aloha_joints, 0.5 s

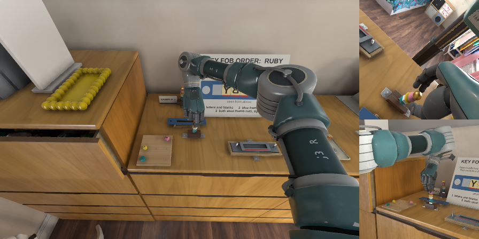R joints 97 13 -109 54 -55 111 33, 558 -68 108, 1 2 -100, -99 -14 -1, 27, tips 15 26 124, 24 68 125, 6 68 125, -10 40 64, -22 39 57. Torso joints 853. Base. Head 0 46. Camera 137 -2 546, 70 0 -72, 0 -100 0
[1.686, 0.226, -1.895, 0.941, -0.959, 1.936, 0.567, 0.28, 0.015, 0.026, 0.124, 0.024, 0.068, 0.125, 0.006, 0.068, 0.125, -0.010, 0.040, 0.064, -0.022, 0.039, 0.057, 0.853, 0.000, 0.000, 0.000, 0.000, 0.798]

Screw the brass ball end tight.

[1.821, 0.184, -2.034, 1.287, -1.359, 1.879, -0.244, 0.28, 0.015, 0.026, 0.124, 0.024, 0.067, 0.125, 0.006, 0.068, 0.125, -0.010, 0.041, 0.066, -0.021, 0.039, 0.059, 0.854, 0.000, 0.000, 0.000, 0.000, 0.798]
